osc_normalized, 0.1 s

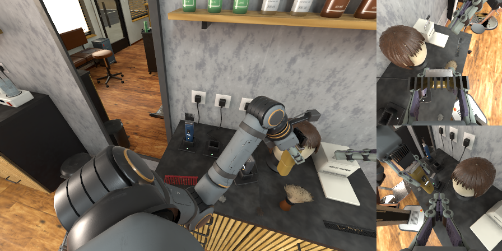R 640 39 328, -15 73 -66, 98 3 -19, 0. L 563 133 300, 56 -34 -75, -50 -87 2, 43. Camera 106 68 710, 42 60 -68, 82 -58 0

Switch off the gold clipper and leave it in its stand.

[0.009, -0.030, 0.023, 0.004, -0.011, 0.004, 0.25, -0.067, 0.113, -0.059, -0.010, 0.066, 0.126, 0.36]
